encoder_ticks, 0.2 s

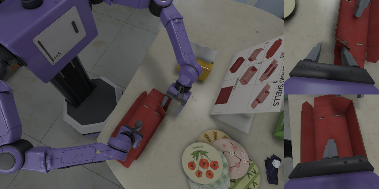R joints 54 40 114 89 75 75 -79, 521 -66 21, -3 64 -77, 100 5 1, 0. L joints 80 35 83 73 98 66 -80, 593 90 31, 2 -56 -83, -100 -3 -1, 66. Torso joints 667. Base. Camera 641 -220 814, -23 35 -91, 82 57 1
2660,2504,3344,3066,2897,2906,1154,0,2961,2444,2996,2878,3167,2796,1137,66,667,0,0,2048

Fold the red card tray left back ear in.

2658,2499,3338,3055,2893,2906,1152,0,2966,2401,2995,2874,3157,2782,1185,61,667,0,0,2048
